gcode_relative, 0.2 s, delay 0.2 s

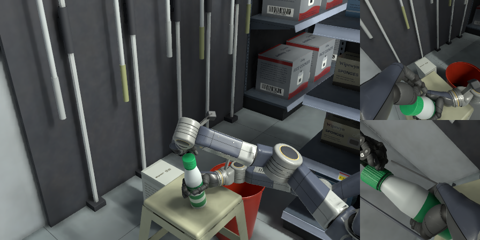R 653 241 569, -25 97 0, 97 25 5, 13, tips 18 23 122, 20 57 123, 5 44 121, -11 55 119, -28 64 109. L 664 196 699, -11 -41 -90, -96 27 -1, 0, tips 16 -64 113, 23 -47 124, 5 -48 121, -10 -43 56, -22 -42 51. Camera -23 996 1415, 60 -64 -48, -74 -67 -2

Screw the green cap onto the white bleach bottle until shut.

T1 G91 G1 X0.0 Y-0.1 Z0.0 A0.0 B0.0 C0.0 S0.2
T1 M100 (index) 0.6 -1.6 -1.8
T1 M100 (little) 1.7 0.3 0.1
T2 G91 G1 X0.0 Y-0.1 Z0.0
T2 M100 (thumb) -1.6 -0.5 0.7
T2 M100 (index) 1.1 -0.2 0.3
